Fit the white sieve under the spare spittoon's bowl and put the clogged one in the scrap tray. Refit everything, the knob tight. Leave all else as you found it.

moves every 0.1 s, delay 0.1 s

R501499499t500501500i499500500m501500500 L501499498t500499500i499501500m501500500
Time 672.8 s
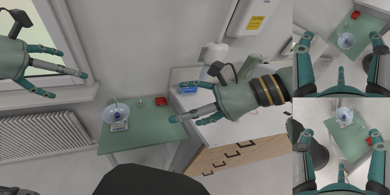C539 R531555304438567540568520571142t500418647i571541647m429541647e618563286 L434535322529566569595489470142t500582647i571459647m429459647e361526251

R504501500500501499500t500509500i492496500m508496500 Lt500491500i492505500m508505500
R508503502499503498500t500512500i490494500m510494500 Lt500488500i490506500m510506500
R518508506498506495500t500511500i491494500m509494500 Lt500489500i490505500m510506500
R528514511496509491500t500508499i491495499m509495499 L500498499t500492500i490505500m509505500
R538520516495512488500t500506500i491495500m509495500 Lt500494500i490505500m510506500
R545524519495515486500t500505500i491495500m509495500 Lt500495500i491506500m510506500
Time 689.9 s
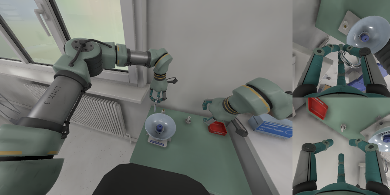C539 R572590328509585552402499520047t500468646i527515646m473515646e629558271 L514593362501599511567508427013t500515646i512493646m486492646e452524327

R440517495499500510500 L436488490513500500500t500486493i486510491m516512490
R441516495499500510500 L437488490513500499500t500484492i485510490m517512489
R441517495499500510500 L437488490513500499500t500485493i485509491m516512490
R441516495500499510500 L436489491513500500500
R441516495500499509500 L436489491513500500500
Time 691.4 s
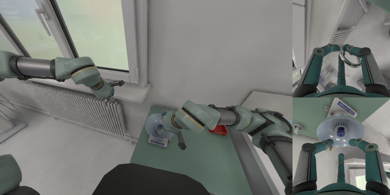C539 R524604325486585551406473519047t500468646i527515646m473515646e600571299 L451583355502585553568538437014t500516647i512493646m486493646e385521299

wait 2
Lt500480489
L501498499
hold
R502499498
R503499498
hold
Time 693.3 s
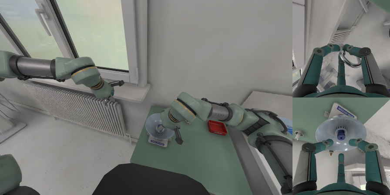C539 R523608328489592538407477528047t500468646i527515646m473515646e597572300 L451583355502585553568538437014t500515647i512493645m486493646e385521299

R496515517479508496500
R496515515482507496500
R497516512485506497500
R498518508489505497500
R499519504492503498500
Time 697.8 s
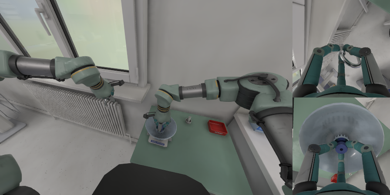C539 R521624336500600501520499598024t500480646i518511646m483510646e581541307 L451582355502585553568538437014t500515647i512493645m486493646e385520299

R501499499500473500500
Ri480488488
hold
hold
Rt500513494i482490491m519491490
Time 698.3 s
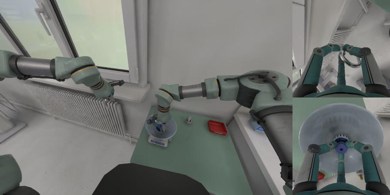C539 R521624336500600501487499599026t500479646i518511646m482510646e581540307 L451582355502585553568538437014t500515647i512493645m486493646e385520299

Rt500505498i492496497m508496497
Rt500499500i501500500m499500500 Lt499479488m522516484
Rt500498500i501501500m499501500 Lt499479488
Rt500497500i502501500m498501500 Lt499479488
Rt500497500i503502500m497502500 Lt499479488i482513488
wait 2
R501499498500501500500t500499500
R501499498500518500500t500498500i501500500m499501500e502508501
R501499499500540500500m499501500
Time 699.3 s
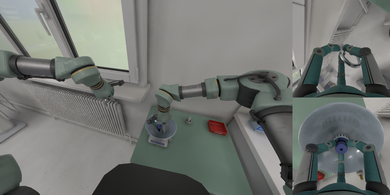C539 R521624336500600500487500599035t500475646i522513647m478513646e581540307 L451582355502585553568538437014t500515647i512493646m486493646e385520299

R501498499500558501500
R501499499500565500500
R500498499500566500500
R500499499500567500500
R500498499500567500500
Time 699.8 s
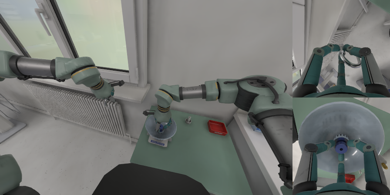C539 R521625336500600500560500580037t500473646i523513647m477513646e582544307 L451583355502585553568538437014t500515647i512493646m486493646e385521299

R501499498500567500500
R501498499501567500500
R501499498501567500500
R501499498500567500500
R501499499500567500500e503516500
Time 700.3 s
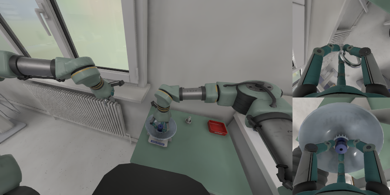C539 R521625336500600500600500492037t500473646i523513647m477513646e583549307 L451583355502585553568538437014t500515647i512493646m486493646e385521299

R500499499500567500500
R500498499500567500500
R500499498500566500500
R501498499500566500500
R501499499500567500500
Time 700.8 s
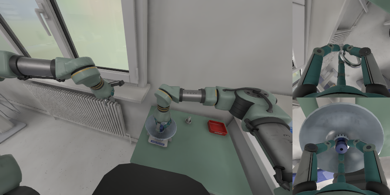C539 R521624336500600500547499412037t500473646i523513647m477513646e584555307 L451583355502585553568538437014t500515647i512493646m486493646e385521299

R501498499500567500500e501521499
R501499499500567500500
R501499499500567500500
R501499499500567499500
R500499498500567499500
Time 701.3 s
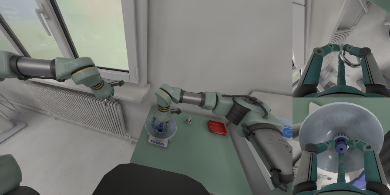C539 R521625336500600499451499413037t500473646i523513647m477513646e585563307 L451583355502585553568538437014t500515647i512493646m486493646e385521299

R500498498500566500500
R500499499500566500500t500501500i498499500m502499500
R501499499500567500500t500504500i496498500m504498500
R501499499500566500500i496498500
R501499499500549500500t500504500i496498500m504498500
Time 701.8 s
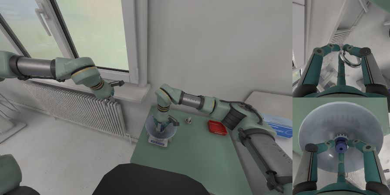C539 R521625336500600499400500495034t500475646i522512647m479513646e584571306 L451583355502585553568538437014t500515647i512493646m486493646e385521299

R501499498500527500500t500504500i496498500m504497500
Rt500499500i496498500m500499500
R500499498500500500500t500503498i494497497m505496497 Lt499479488
R500499498500482500500t500509496i487493493m512492493 Lt499479488
R501499499501460500500t500513495i484491491m517490491 Lt499479488i483513489
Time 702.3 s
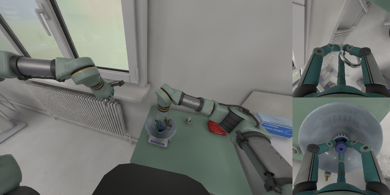C539 R521625336499600499407500538028t500477646i518510647m481511647e584574306 L451583355502585553568538437014t500515647i512493646m486493646e385521299

R501498499501443500500t500513495 Lt499479488
R501498499501435500500 Lt499479488
R501498499500434500500i485490492m517492492e501483502 Lt499479488
R501498499500433500500i485490491m518492491 Lt499479488
R501498499500433500500t500513495i485489491 Lt499479488
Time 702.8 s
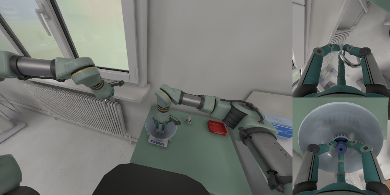C539 R521625336500600500407500462025t500479646i517510646m482510646e584568307 L451583355502585553568538437014t500515647i512493646m486493646e385521299

R501498499500433500500i484489491m518491491 Lt499479488
R501498499500433500500t500513494m518490490 Lt499479488
R501498499500433500500i483489490 Lt499479488
R501498499500433500500 Lt499479488
R500498499500434500500 Lt499479488
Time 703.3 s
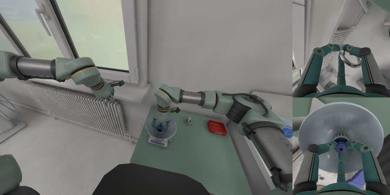C539 R521625336501600500482500402025t500479646i517510646m482510646e584559307 L451583355502585553568538437014t500515647i512493646m486493646e385521299

R500498499500434500500 Lt499479488
R500498499500433501500 Lt499479488
R500498499500433501500 Lt499479488
R500498499500433500500e498489500 Lt499479488
R500498499500433500500i484487490m519491490 Lt499479488
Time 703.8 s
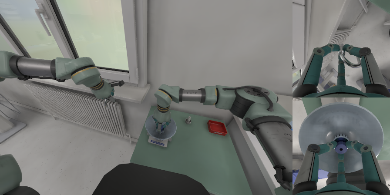C539 R521625336500600500573500432025t500479645i517511646m482510646e583552307 L451583355502585553568538437014t500515647i512493646m486493646e385521299

R500498499500433500500 Lt499479488
R500498499500433500500 Lt499479488
R500498499500433500500 Lt499479488
R500498499500433500500 Lt499479488
R500498499500433501500 Lt499479488
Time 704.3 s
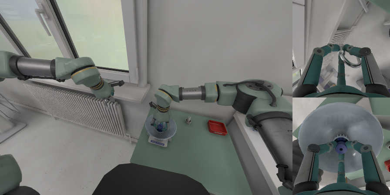C539 R521625336501600500597499525025t500479646i517510646m482511646e582547307 L451583355502585553568538437014t500515647i512493646m486493646e385521299

R500498499500433501500 Lt499479488
R500499499500433500500 Lt499479488
R500499499500434500500 Lt499479488i483512489
R500498499500434500500 Lt499479488
R500499499500433500500 Lt499479488
